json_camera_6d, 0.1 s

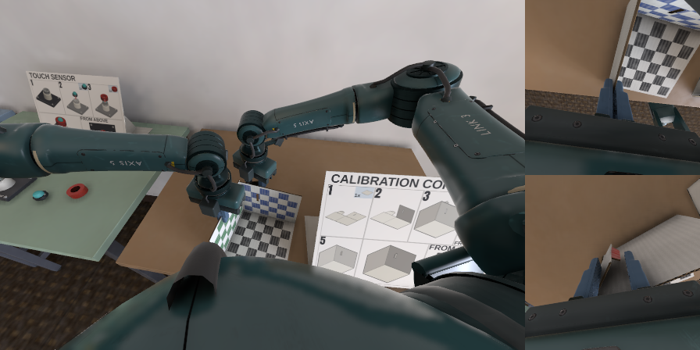R -21 36 573, 0 66 75, 82 43 -38, 36. L -99 103 474, -3 66 75, 96 23 -16, 2. Base. Camera 562, 0 -67 -75
{"right": {"position": [-0.021, 0.036, 0.573], "rotation": [0.569, -0.618, 0.542, 0.822, 0.427, -0.375], "gripper": 0.036}, "left": {"position": [-0.099, 0.103, 0.474], "rotation": [0.279, -0.718, 0.638, 0.960, 0.228, -0.163], "gripper": 0.002}, "base": [0.000, 0.000, 0.000]}

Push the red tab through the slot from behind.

{"right": {"position": [-0.024, 0.041, 0.569], "rotation": [0.519, -0.640, 0.566, 0.855, 0.389, -0.344], "gripper": 0.036}, "left": {"position": [-0.101, 0.107, 0.479], "rotation": [0.273, -0.717, 0.642, 0.961, 0.234, -0.148], "gripper": 0.000}, "base": [0.000, 0.000, 0.000]}
